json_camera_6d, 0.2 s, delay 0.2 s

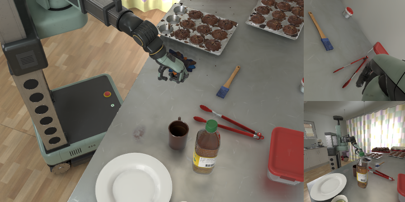R 76 -71 1373, -6 77 63, 99 13 -7, 20, tips 17 23 106, 17 71 107, 6 44 74, -10 41 66. Camera 2045, -1 -61 -79
{"arm": {"position": [0.076, -0.071, 1.373], "rotation": [0.134, -0.623, 0.771, 0.989, 0.130, -0.067], "gripper": 0.020, "thumb": [0.017, 0.023, 0.106], "index": [0.017, 0.071, 0.107], "middle": [0.006, 0.044, 0.074], "ring": [-0.010, 0.041, 0.066]}}

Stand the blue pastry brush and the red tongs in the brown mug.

{"arm": {"position": [0.165, -0.113, 1.434], "rotation": [0.282, -0.663, 0.694, 0.958, 0.227, -0.173], "gripper": 0.020, "thumb": [0.017, 0.022, 0.106], "index": [0.017, 0.071, 0.107], "middle": [0.006, 0.044, 0.074], "ring": [-0.010, 0.041, 0.066]}}
